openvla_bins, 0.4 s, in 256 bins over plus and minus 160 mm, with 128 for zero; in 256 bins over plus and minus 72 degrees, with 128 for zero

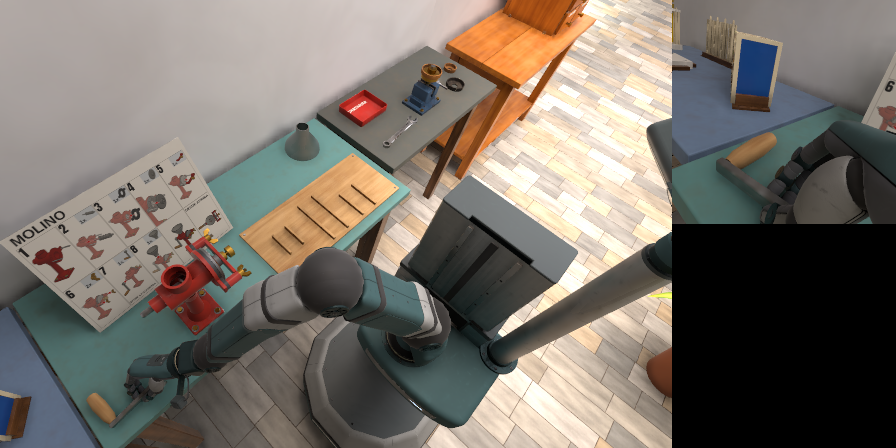R -433 380 824, -38 81 45, -90 -43 1, 5, tips 15 36 124, 21 59 125, 5 54 125. Base. Camera 944, 9 -55 -83

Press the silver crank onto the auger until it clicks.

130 121 116 128 128 128 0 128 128 128 128 128 128 128 128 128 128 128 128
